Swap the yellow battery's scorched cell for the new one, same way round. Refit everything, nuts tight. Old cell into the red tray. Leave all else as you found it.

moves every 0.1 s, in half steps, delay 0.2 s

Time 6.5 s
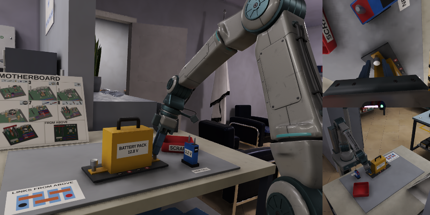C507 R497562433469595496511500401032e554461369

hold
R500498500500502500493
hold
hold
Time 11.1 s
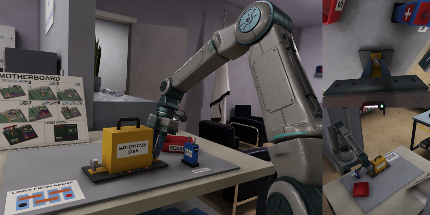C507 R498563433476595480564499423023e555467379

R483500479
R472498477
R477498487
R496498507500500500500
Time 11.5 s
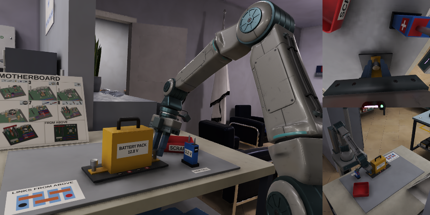C507 R497563431476595480563500423023e555466377

R518500524
R528500523
R523502513
R504502493
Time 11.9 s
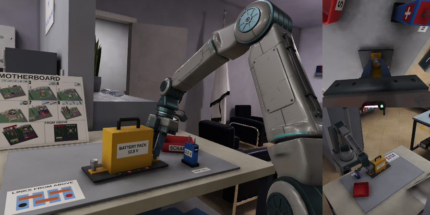C507 R498563432477595480564500423023e555467378

R483500479
R472498477
R477498487
R496498507
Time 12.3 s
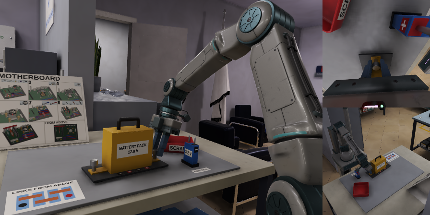C507 R497563431476595481563500423023e554466377

R518500524
R528500523
R523502513
R504502493
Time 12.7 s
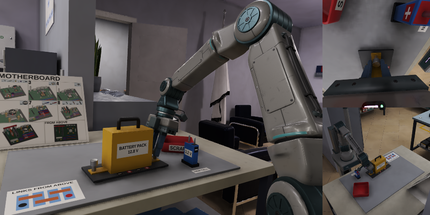C507 R498563432477595480564500423023e555467378

R483500479
R472498477
R477498487
R496500507
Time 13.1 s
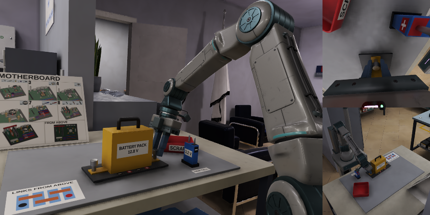C507 R497563431476595481563500422023e554466377

R518500524e512508515
R528502523
R523502513
R504502493
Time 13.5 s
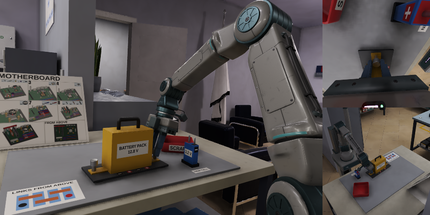C507 R498563432477595480563499423023e555467379

R481500478
R472498477
R479498488
R496498507
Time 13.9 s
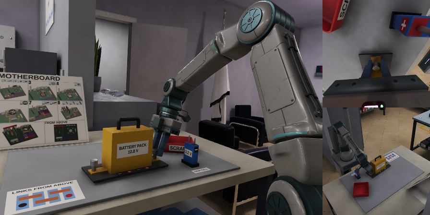C507 R497563431476595481563500423023e555466377

R518500524
R525500527
R517500518
hold
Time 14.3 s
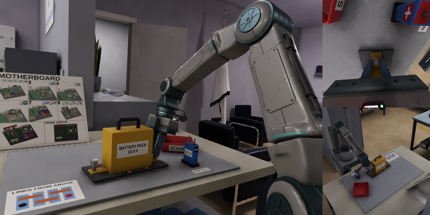C507 R498563433476595480564499423023e555467379

R499502504
hold
R502502501
R505502496
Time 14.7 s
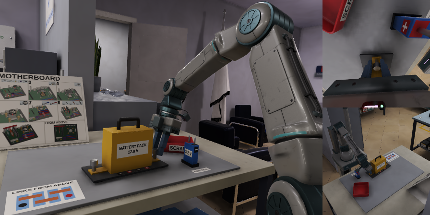C507 R499563434476595480564500423023e555467379

R498502489
R481500478
R472498477
R476498489
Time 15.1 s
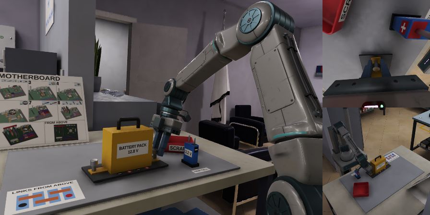C507 R499563433476595481563500422023e555466377

R496500507
R519500522
R525500527
R518500519
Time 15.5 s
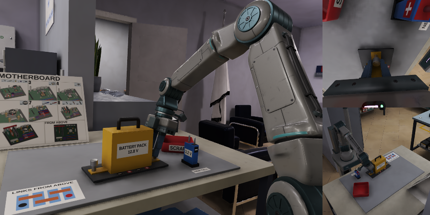C507 R496563431477595480564500423023e554466378

hold
hold
hold
R503502499
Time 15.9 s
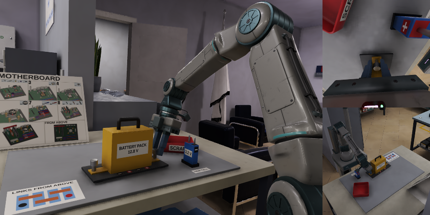C507 R499563434476595480564500423023e555467379

R504502493
R492502483
R475498476
R473498482
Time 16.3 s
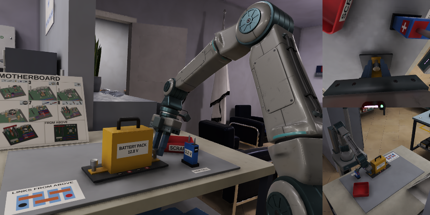C507 R499563433476595481563500423023e555466378

R485500497
R508500517
R524500526
R523502523
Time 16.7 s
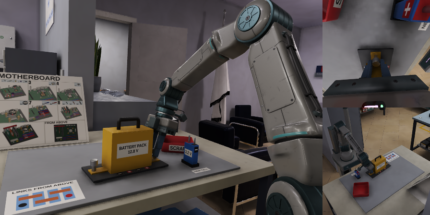C507 R496563431477595480564500423023e554466378

R511502512
hold
hold
hold
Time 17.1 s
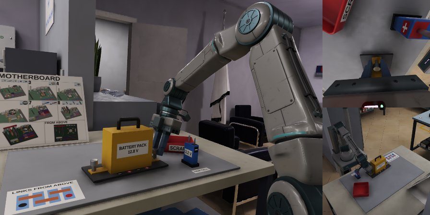C507 R499563434476595480563500423023e555467379

R501498498e507498500
R501496496
R495496489
R487498487
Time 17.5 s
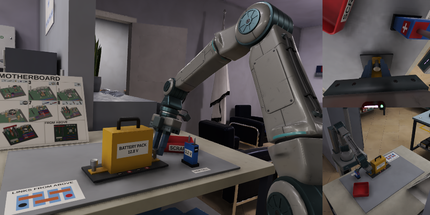C507 R499563434476595480563500423023e556466379

R488498489
R495500497
hold
R502500501500500500493
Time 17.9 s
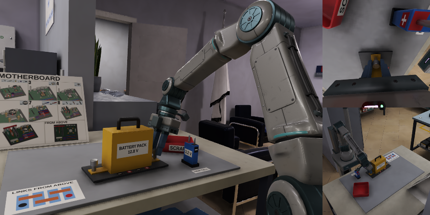C507 R498562432476595480563500423023e555466377

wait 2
R500500500500500500493
hold
R500498500
R500496500
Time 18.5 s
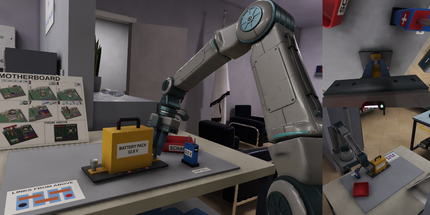C507 R498562432476595481563500423020e555466378

R499496502
hold
hold
hold
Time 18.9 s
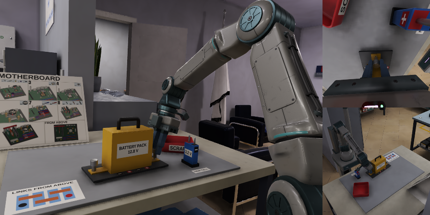C507 R497562432476595480563500423020e555466377

R500490500
R498482503500498500500
R493480514500486500500
R483484525500474500500
R478490533500466500500
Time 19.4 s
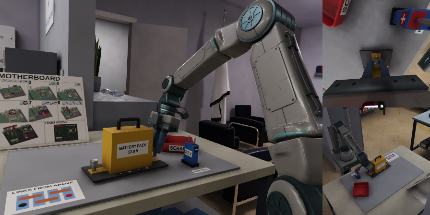C507 R497559432477595480564500424020e555466378

R474494535500464500500
R474498535500464500500
R475502537500464500500
R475504537500462500500
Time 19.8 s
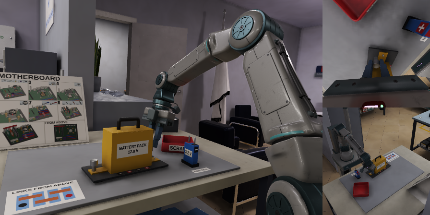C507 R492557440483595475582500443020e551473387

R478508536500464500500
R482522527500474500500
R489538517500484500500
R497538508
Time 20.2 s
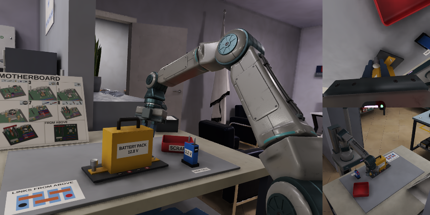C507 R488559447489595471593500463020e546482396

R499530504
R502520501
R500514500
hold
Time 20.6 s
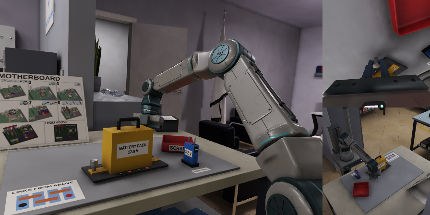C507 R487566448490595471595500467020e545485398

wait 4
R501502498
hold
R499502497500498500500
hold
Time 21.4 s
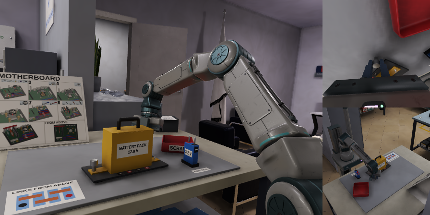C507 R487567448490595471595500467020e545485398

hold
R500500500500500500500
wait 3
R500500500500500500513
hold
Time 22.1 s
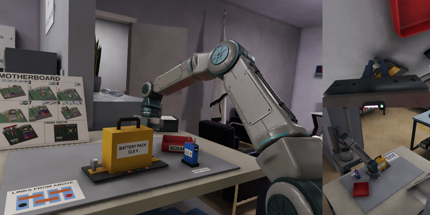C507 R487567448490595471595500468020e545485398

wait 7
R502498501
hold
hold
hold
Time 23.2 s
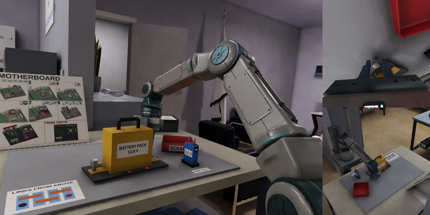C507 R487567448490595471595500468033e545485398

R498492499
R499480497
R496458495500498500500
R493442493500492500500
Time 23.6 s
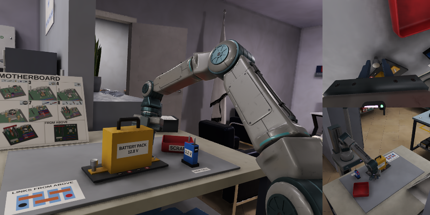C507 R487565448490595471595500468033e545484398

R482446483500480500500
R472464474498468499500
R466484472498462499500
R466496472500462500500
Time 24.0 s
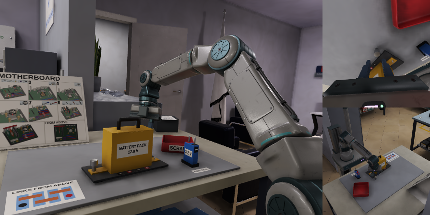C507 R484555445494595470598500480033e542482396

R466500472500462500500
R467500470500462500500
R464500471500462500500
R464498471500460500500
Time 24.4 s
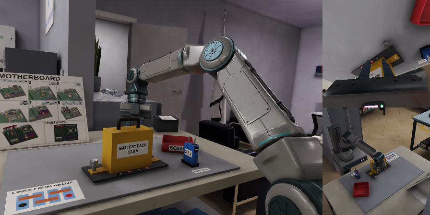C507 R477555439503595469600500507033e537484395

R466498472500460500500
R466500472500462500500
R467502473500462500500
R467500473500462500500
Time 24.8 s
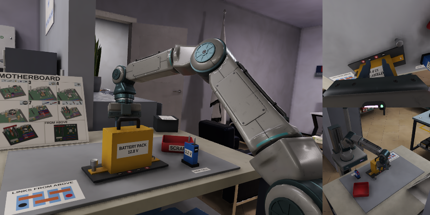C507 R469554433512595472593500538033e531486394

R466500472500462500500e474514499
R466500472500462500500
R467500473500462500500
R467498473500462500500
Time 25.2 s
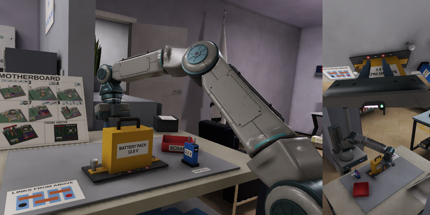C507 R463555428518595475581500559033e525488394

R469500472500462500500
R470500473500460500500
R476500472500460500500
R480500469500462500500
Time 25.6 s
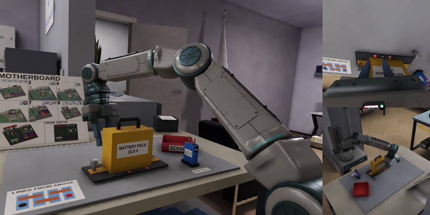C507 R456554422524595481562500579033e519489392

R485500468500462500500
R491500467500462500500
R495500465500462500500
R497500464500462500500
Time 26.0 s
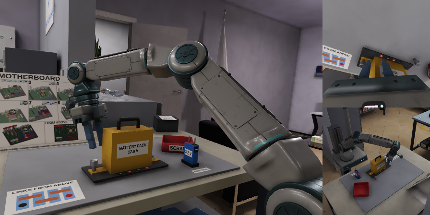C507 R453555416529595488538500593033e517488388

R502500465500462500500
R507500464500462500500
R510498463500462500500e518478488
R513498463498464499500e518478491
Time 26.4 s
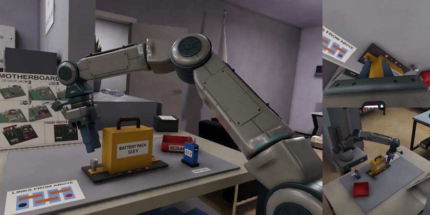C507 R453555408530595497512500599033e518484385

R512500472500472500500e516482491
R511500481500480500500
R505500489
hold
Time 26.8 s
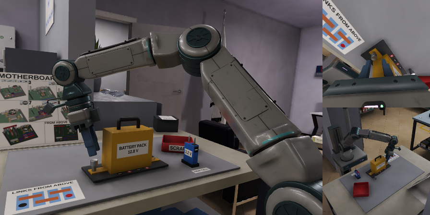C507 R455554402531595503489500599033e522480383

hold
R500500500500500500500
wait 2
R502510501
R503520499
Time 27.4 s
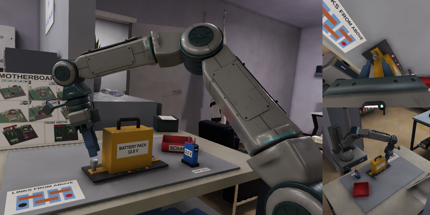C507 R455554402531595503489500599033e522480383

R503530499
R500534500
R500532500
R500524500
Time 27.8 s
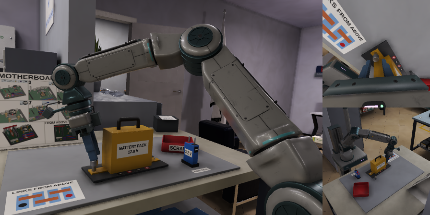C507 R456559402531595503489500599033e521481384

R500512500
R500504500
hold
R500500500500500500493
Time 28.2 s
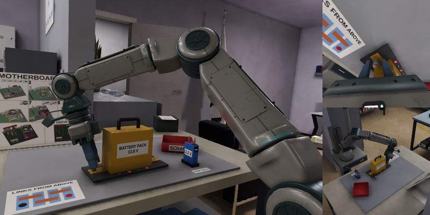C507 R455563402531595503489500599033e521482384

hold
R500500500500500500493
hold
R500500500500500500493
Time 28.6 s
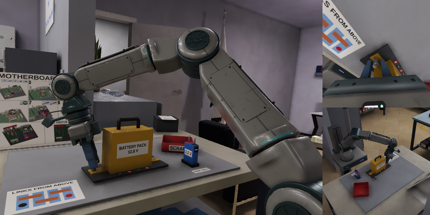C507 R455563401531595503489500599020e521482384

hold
R500500500500500500493
R500500500500500500504
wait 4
R502500501500490500500
R502500501500480500500
R502500501500470500500
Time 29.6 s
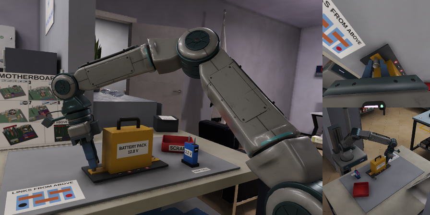C507 R455563402531595504487500599020e521482384

R502500501500464500500
R502500501500462500500
R501500503500462500500
R499500502500462500500
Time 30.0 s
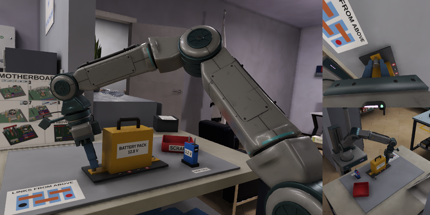C507 R455563402529595511464500593020e522481384

R499500502500462500500e511496505
R500500500500468500500
R500500500500474500500
hold
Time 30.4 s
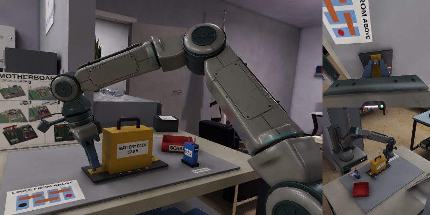C507 R455563402525595518442500581020e524479384

R502500501500494500500
hold
hold
R502500501500502500510
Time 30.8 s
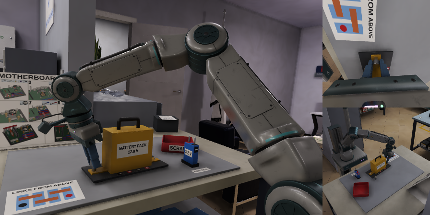C507 R455563402524595520436500577020e525479384

R502500501500502500503
R500500500500500500500
R501500496
R502500494
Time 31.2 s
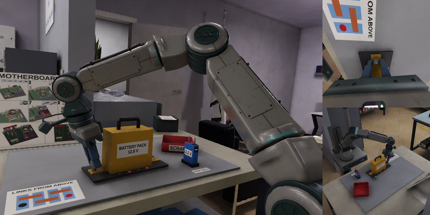C507 R455563402524595520436500577023e525479384

R495500489
R487500487
R485500490
R492500502
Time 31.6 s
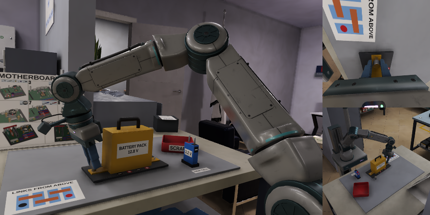C507 R454563401524595520436500577023e524479384

R508500517
R524500526
R527500518
R515500503
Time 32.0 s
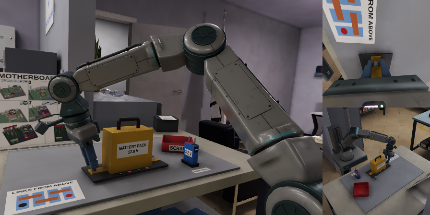C507 R456563403524595519436500577023e525479384

R492500483
R473498475
R473498482
R487498498
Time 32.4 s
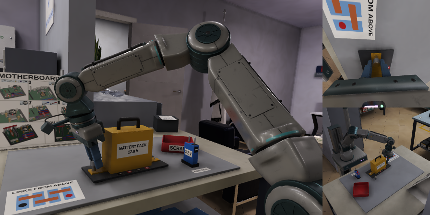C507 R455563401524595520436500577023e524479383

R509500518
R527500525
R527500518e523494508
R515500503
